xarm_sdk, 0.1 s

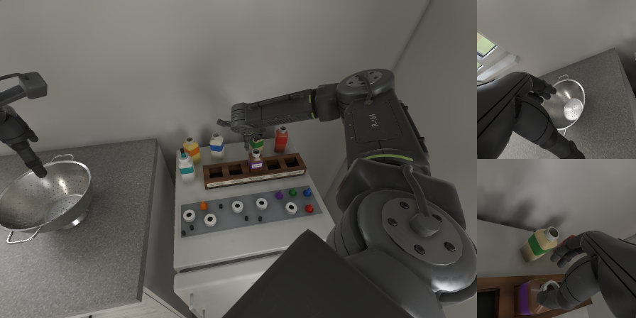R 509 -470 161, 0 1 -100, 36 -93 -1, 44, tips 13 11 105, 20 68 105, 5 68 106, -9 35 51, -18 34 46. L 509 31 448, 0 0 -100, -100 0 0, 81, tips 13 10 103, 18 -89 104, 3 -90 105, -11 -90 102, -24 -88 86. Base. Head -42 47. Camera 112 -55 692, 51 -45 -73, -67 -75 0
right.set_servo_cartesian([508.9, -470.0, 160.9, -179.6, 0.1, 20.9])
right.set_gripper_position(467)
right.move_thumb(13.1, 11.0, 104.8)
right.move_index(20.2, 67.6, 105.5)
right.move_middle(5.5, 68.1, 105.7)
right.move_ring(-8.5, 34.6, 50.7)
right.move_little(-18.2, 33.5, 45.8)
left.set_servo_cartesian([508.7, 31.2, 448.1, 180.0, 0.1, -89.9])
left.set_gripper_position(850)
left.move_thumb(12.7, 10.3, 103.3)
left.move_index(17.7, -89.0, 104.3)
left.move_middle(3.3, -89.5, 105.3)
left.move_ring(-10.5, -90.1, 102.1)
left.move_little(-23.7, -87.9, 85.7)
base.move(0.0, 0.0, 0.0)
head.move(-41.7, 47.0)

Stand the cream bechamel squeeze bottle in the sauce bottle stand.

right.set_servo_cartesian([577.2, -451.6, 155.6, -179.7, 0.1, 20.9])
right.set_gripper_position(487)
right.move_thumb(13.0, 9.8, 104.7)
right.move_index(20.0, 68.3, 105.5)
right.move_middle(5.5, 69.0, 105.6)
right.move_ring(-8.5, 34.6, 53.7)
right.move_little(-18.5, 33.4, 46.3)
left.set_servo_cartesian([510.3, 31.5, 447.4, 179.8, 0.1, -89.9])
base.move(-0.2, 0.0, 0.0)
head.move(-41.6, 46.8)
